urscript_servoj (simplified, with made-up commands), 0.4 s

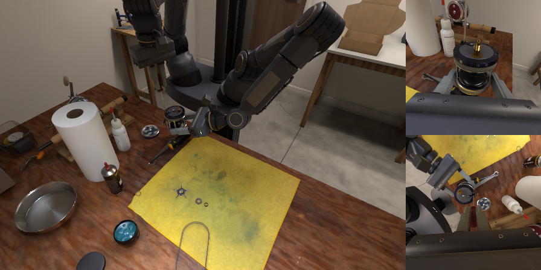R joints -67 48 -51 66 20 89 134, 444 72 243, -2 6 -100, 93 -35 -4, 11. L joints 42 34 27 125 65 41 28, 412 99 72, 30 -89 -34, -95 -32 0, 69. Torso joints 528. Base. Camera 863 514 594, -60 -41 -69, -56 83 0
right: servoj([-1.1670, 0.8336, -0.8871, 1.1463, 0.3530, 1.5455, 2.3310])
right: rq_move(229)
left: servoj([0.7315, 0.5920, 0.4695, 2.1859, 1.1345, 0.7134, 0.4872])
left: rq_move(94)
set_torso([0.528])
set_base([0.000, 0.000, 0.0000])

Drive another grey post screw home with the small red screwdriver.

right: servoj([-1.2027, 0.8782, -1.0043, 1.1321, 0.4411, 1.5796, 2.8419])
right: rq_move(255)
left: servoj([0.7364, 0.5929, 0.4725, 2.1864, 1.1381, 0.7195, 0.4794])
left: rq_move(117)
set_base([0.000, 0.000, 0.0001])
